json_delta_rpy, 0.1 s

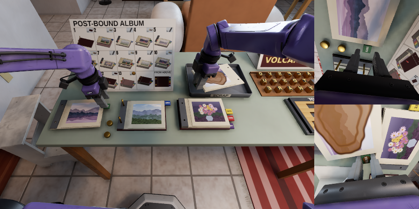R 590 -133 80, -5 10 -99, -94 -34 1, 23. L 491 246 56, 2 -11 -99, 99 13 1, 35. Base. Head 4 53. Camera 124 5 545, 60 4 -80, 7 -100 0

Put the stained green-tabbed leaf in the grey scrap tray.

{"right": {"position": {"x": 8.9, "y": -0.8, "z": -8.5}, "rotation": {"roll": 0.0, "pitch": -0.2, "yaw": -3.0}, "grip": 0.14}}
